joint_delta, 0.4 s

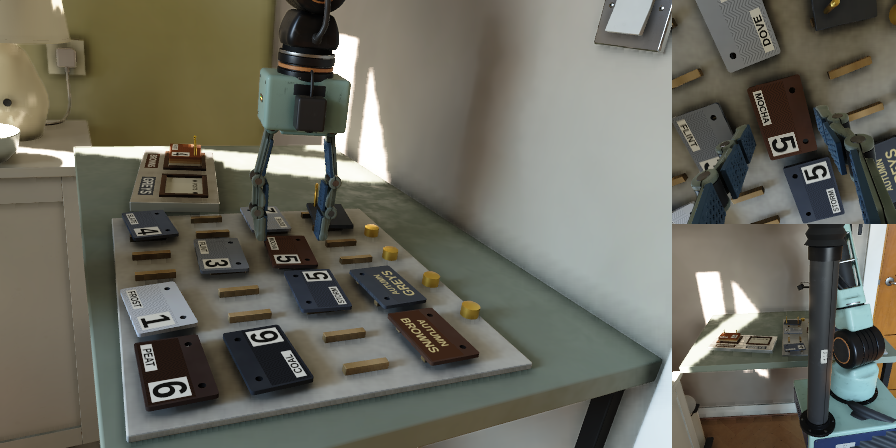R joints -17 23 -24 104 12 55 -87, 498 -16 58, 0 1 -100, 96 -27 0, 64. Torso joints 262. Base. Camera 195 -588 319, 50 78 -37, 86 -50 11

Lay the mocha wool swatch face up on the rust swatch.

R499511504513501474502500
